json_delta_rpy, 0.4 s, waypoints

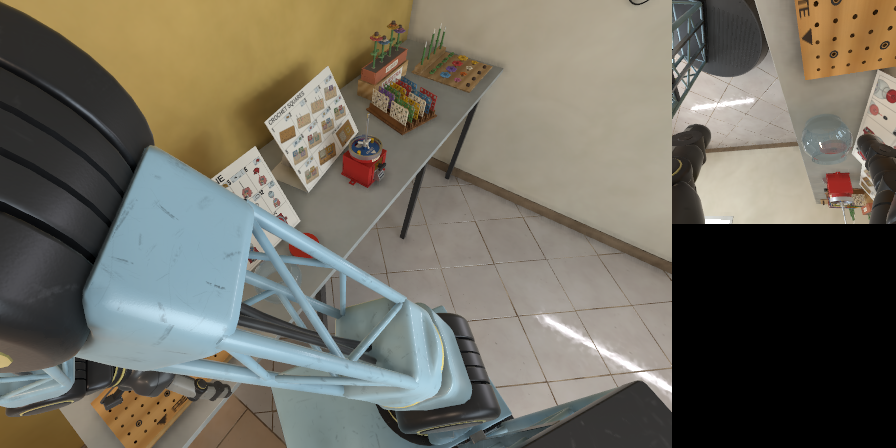R 299 363 197, 15 -49 -86, 96 28 1, 152, tips 0 -88 176, 30 125 157, 0 88 178, -30 122 159. Base. Camera 8 175 919, 56 -23 -80, -38 -93 0

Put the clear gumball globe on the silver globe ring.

{"arm": {"position": {"x": 117.9, "y": -83.7, "z": -17.6}, "rotation": {"roll": 10.4, "pitch": 1.0, "yaw": -21.2}, "thumb": {"thumb_x": 0.0, "thumb_y": -4.2, "thumb_z": -0.2}, "index": {"index_x": 0.0, "index_y": -0.3, "index_z": 0.4}, "middle": {"middle_x": 0.0, "middle_y": 1.5, "middle_z": 0.2}, "ring": {"ring_x": 0.0, "ring_y": 2.7, "ring_z": -2.6}}, "base": {"forward": -0.1, "left": 0.0, "turn_left": 0.0}}
